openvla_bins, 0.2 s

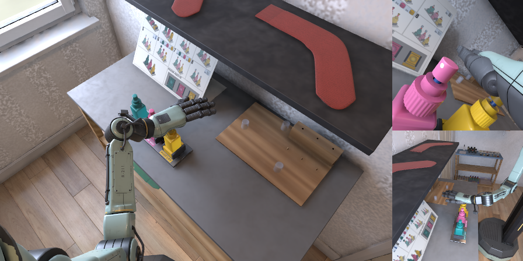R -40 -16 971, 43 30 85, 78 -61 -17, 34, tips 69 124 89, 35 172 116, 6 183 122, -23 173 116. Base. Camera 888, -1 -55 -83

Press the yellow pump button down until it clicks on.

129 134 135 128 128 128 76 128 128 128 128 128 128 128 128 128 128 128 128 128 128 128
